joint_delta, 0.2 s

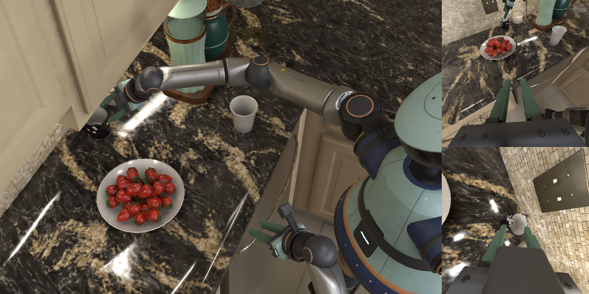R joints 75 63 -72 50 63 -50 -29, 596 -661 1047, 55 -39 -74, 19 -80 57, 39. L joints 72 23 -68 124 -117 66 25, 362 -104 1133, 24 -73 -64, -95 -31 0, 22. Torso joints 431. Camera 664 500 2330, -20 -57 -80, -94 35 -2

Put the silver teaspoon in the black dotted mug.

R518533507566487457523500
